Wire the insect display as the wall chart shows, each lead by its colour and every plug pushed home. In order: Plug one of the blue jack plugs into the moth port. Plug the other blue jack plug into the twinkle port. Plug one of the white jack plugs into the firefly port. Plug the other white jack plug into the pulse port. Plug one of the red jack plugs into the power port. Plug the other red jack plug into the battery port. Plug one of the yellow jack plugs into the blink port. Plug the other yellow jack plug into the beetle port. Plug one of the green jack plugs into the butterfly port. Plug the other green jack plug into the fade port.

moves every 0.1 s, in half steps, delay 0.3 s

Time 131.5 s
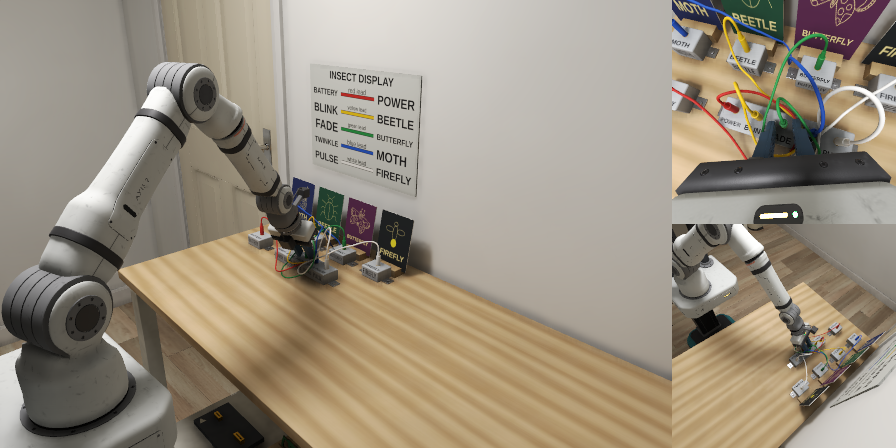C522 R479653570526584548589499454024e433535486

R419426454487498506540
R406434456489488505540
R398442458491478504540
R397446460495474503540
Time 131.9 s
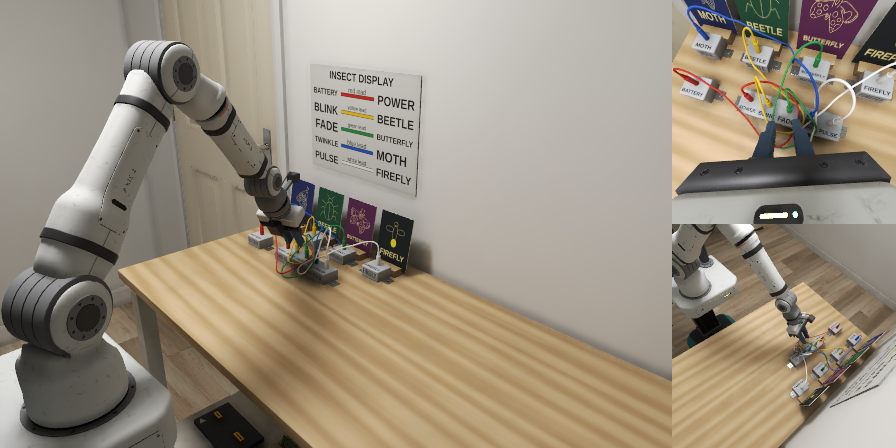C522 R471640563524586545589500454024e426525477

R399450463497474502540
R412458468498482501540
R431468475498490501540
R455482485500496500532
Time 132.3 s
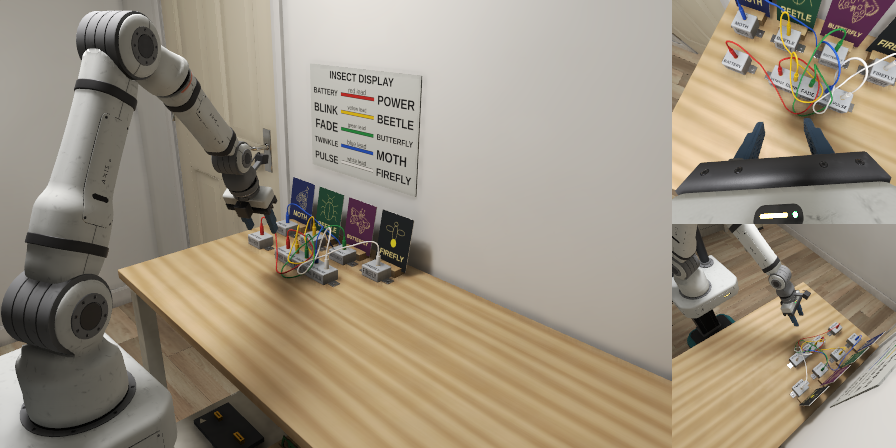C522 R451628554517589543593499464060e415514464

R477490494
R492498498
hold
R499500498
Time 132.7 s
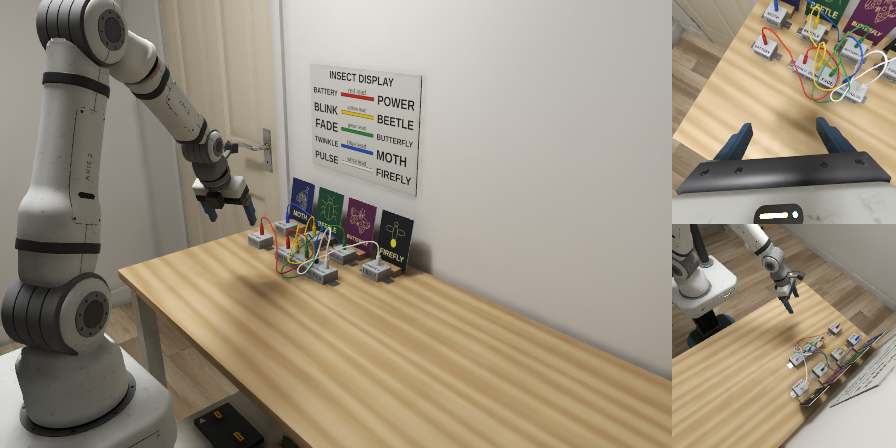C522 R437621549513589544596499473096e408509455

hold
hold
hold
hold
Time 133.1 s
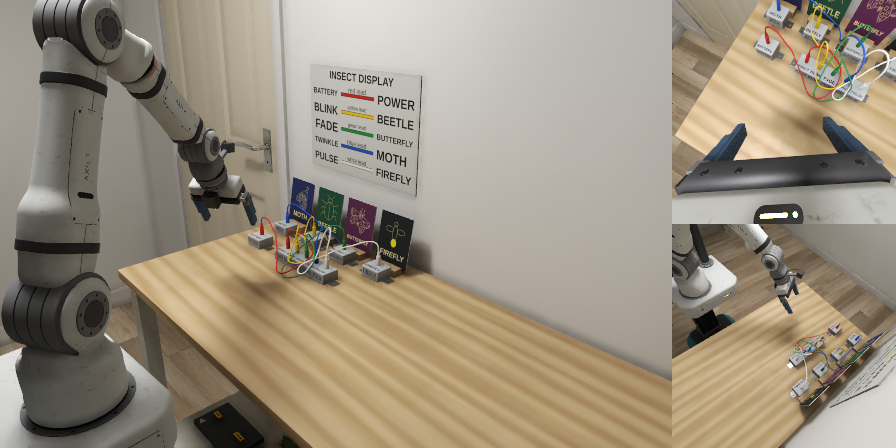C522 R436621549513589544596499473110e408509454

hold
hold
hold
hold
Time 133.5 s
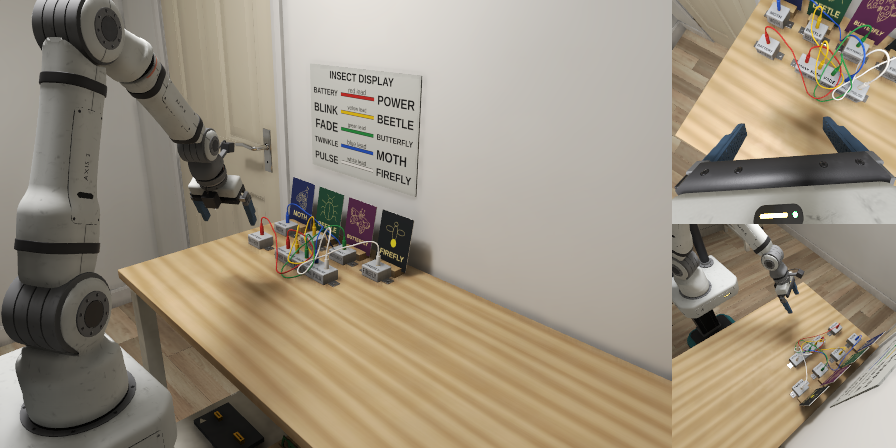C522 R436620549513589544596499473110e408509454

hold
hold
hold
hold
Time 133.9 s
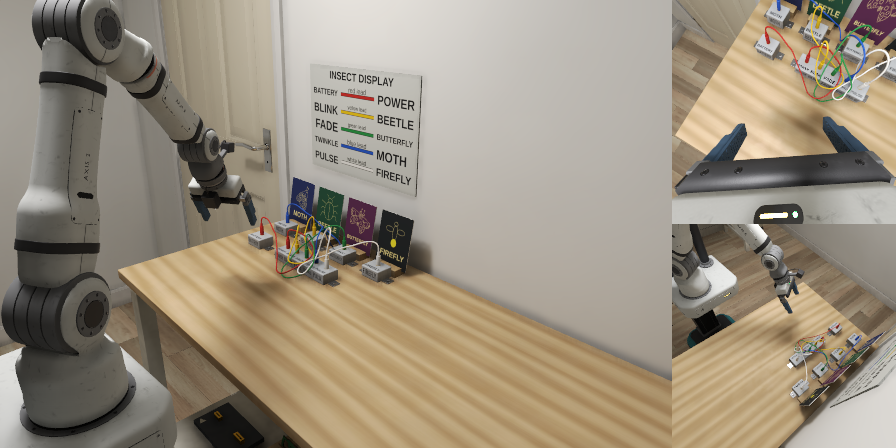C522 R436620549513589544596499473110e408509454

done
